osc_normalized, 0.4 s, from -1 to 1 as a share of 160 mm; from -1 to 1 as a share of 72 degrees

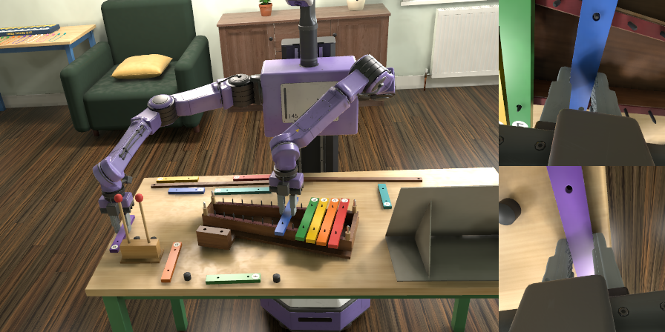R 502 -611 19, 0 0 -100, 2 -100 0, 25. L 488 -77 71, 0 0 -100, -22 -97 0, 25. Base. Camera 1738 -13 913, -87 -12 -48, -9 99 -8

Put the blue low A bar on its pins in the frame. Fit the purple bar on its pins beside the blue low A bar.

[-0.001, 0.002, 0.027, 0.000, 0.000, 0.000, 0.64, 0.002, 0.013, 0.024, 0.000, 0.000, 0.000, 0.19, 0.000, 0.000, 0.000]
